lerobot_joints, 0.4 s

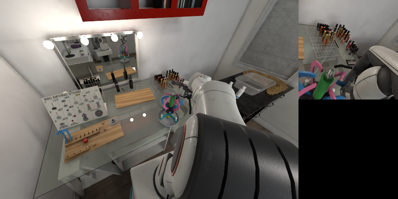R joints 43 -16 130 11 29 -20, 455 -283 292, 15 6 -99, 75 -66 7, 0, tips 22 58 176, 24 77 178, 9 64 89, -14 61 79, -31 59 72. Torso joints 487. Base. Camera 18 127 802, 68 -25 -69, -34 -94 0
{"j1.pos": 42.9, "j2.pos": -15.6, "j3.pos": 130.2, "j4.pos": 10.7, "j5.pos": 29.2, "j6.pos": -19.9, "grip.pos": 0, "thumb_x.pos": 22.2, "thumb_y.pos": 57.5, "thumb_z.pos": 176.2, "index_x.pos": 24.1, "index_y.pos": 77.0, "index_z.pos": 177.7, "middle_x.pos": 9.0, "middle_y.pos": 63.9, "middle_z.pos": 89.1, "ring_x.pos": -14.4, "ring_y.pos": 60.9, "ring_z.pos": 79.5, "little_x.pos": -31.3, "little_y.pos": 59.3, "little_z.pos": 72.0, "t1.pos": 486.7, "forward.pos": 0.0, "left.pos": 0.0, "turn_left.pos": 0.0}

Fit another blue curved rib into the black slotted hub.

{"j1.pos": 42.8, "j2.pos": -15.2, "j3.pos": 130.8, "j4.pos": 11.7, "j5.pos": 27.8, "j6.pos": -20.9, "grip.pos": 0, "thumb_x.pos": 27.9, "thumb_y.pos": 86.6, "thumb_z.pos": 164.2, "index_x.pos": 28.4, "index_y.pos": 48.8, "index_z.pos": 164.6, "middle_x.pos": 8.9, "middle_y.pos": 63.9, "middle_z.pos": 88.9, "ring_x.pos": -14.9, "ring_y.pos": 60.6, "ring_z.pos": 79.9, "little_x.pos": -30.8, "little_y.pos": 59.2, "little_z.pos": 72.1, "t1.pos": 486.7, "forward.pos": 0.0, "left.pos": -0.1, "turn_left.pos": 0.0}
